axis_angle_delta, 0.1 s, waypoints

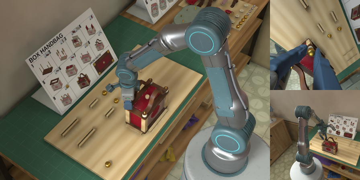R 460 82 164, 14 -14 -98, 67 -71 20, 25. Camera -260 774 1404, 45 -46 -76, -71 -70 0

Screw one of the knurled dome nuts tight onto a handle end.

position: 0.3 0.2 0.6; rotation: 0.10 0.11 0.99 15.2
